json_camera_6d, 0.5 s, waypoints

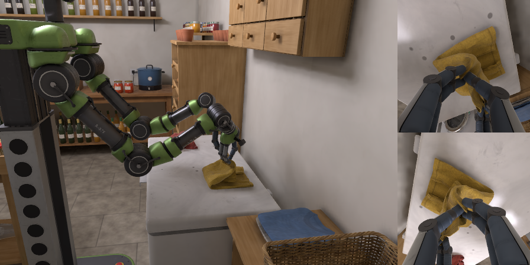R 126 115 1227, -1 89 45, -74 29 -61, 0, tips 0 -8 146, 12 5 147, -12 3 147. L 108 76 1339, 3 98 20, 90 6 -42, 0, tips 0 8 146, 12 -5 148, -12 -3 146. Base. Camera 1484, 1 -95 -32
{"right": {"position": [0.126, 0.115, 1.227], "rotation": [0.673, 0.338, -0.657, -0.739, 0.293, -0.606], "gripper": 0.000, "thumb": [0.000, -0.008, 0.146], "index": [0.012, 0.005, 0.147], "middle": [-0.012, 0.003, 0.147]}, "left": {"position": [0.108, 0.076, 1.339], "rotation": [0.425, -0.193, 0.884, 0.905, 0.060, -0.422], "gripper": 0.000, "thumb": [0.000, 0.008, 0.146], "index": [0.012, -0.005, 0.148], "middle": [-0.012, -0.003, 0.146]}, "base": [0.000, 0.000, 0.000]}

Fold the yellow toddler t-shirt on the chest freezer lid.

{"right": {"position": [0.156, 0.157, 1.247], "rotation": [0.608, 0.416, -0.676, -0.780, 0.155, -0.606], "gripper": 0.000, "thumb": [0.000, 0.021, 0.127], "index": [0.012, -0.018, 0.134], "middle": [-0.012, -0.020, 0.134]}, "left": {"position": [0.139, 0.118, 1.359], "rotation": [0.351, -0.137, 0.926, 0.930, 0.168, -0.327], "gripper": 0.000, "thumb": [0.000, -0.021, 0.127], "index": [0.012, 0.021, 0.134], "middle": [-0.012, 0.017, 0.134]}, "base": [0.000, 0.000, 0.000]}
